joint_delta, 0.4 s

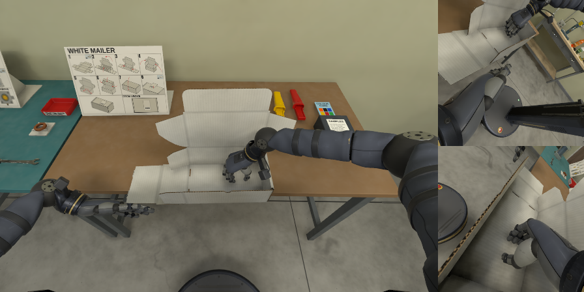R joints 69 30 -104 83 92 -43 -40, 487 -73 820, 0 -18 -98, 2 98 -18, 30, tips 16 23 125, 21 66 125, 4 69 125, -12 71 122, -28 73 109. L joints -8 56 -14 95 112 -83 -8, 273 267 892, -76 -55 -35, -65 64 40, 28, tips 55 -104 75, 26 -141 100, 4 -153 102, -18 -145 97, -40 -122 87. Torso joints 777. Base. Head 0 52. Camera 121 0 1482, 62 0 -79, 0 -100 0

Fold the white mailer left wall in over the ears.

R492490494481496500496515t500500500i499520502m500510503r500500500l500500500 L550447455508454533559500i501497497m500500500r500500501l499498497 T499 B500500500 E501499
